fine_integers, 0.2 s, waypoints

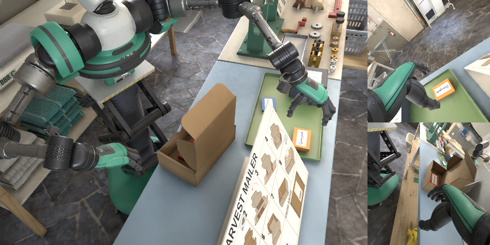R 443 -284 123, -1 0 -100, 3 100 0, 70, tips 15 4 124, 21 90 125, 4 89 125, -13 90 122, -28 92 108. L 707 234 119, -1 0 -100, -90 -44 1, 85, tips 15 3 124, 23 -97 125, 6 -97 125, -10 -40 66, -21 -39 59. Base. Camera 938 -422 784, -54 42 -73, 68 72 -9
44306,-28385,12347,-447,-31329,42,7002,1497,444,12394,2066,8964,12544,401,8927,12529,-1259,8972,12179,-2762,9193,10827,70671,23421,11871,26600,-16621,-57,8463,1479,292,12424,2347,-9685,12543,614,-9658,12517,-973,-3972,6622,-2103,-3920,5936,0,0,0

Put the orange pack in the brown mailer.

44309,-28399,12380,-446,-31332,40,7023,1493,474,12395,2064,8959,12546,403,8944,12531,-1258,8989,12179,-2758,9204,10827,70627,23367,6734,26631,-16621,1,8463,1488,292,12426,2375,-9636,12551,612,-9660,12514,-976,-3976,6637,-2116,-3900,5910,-10,1,0
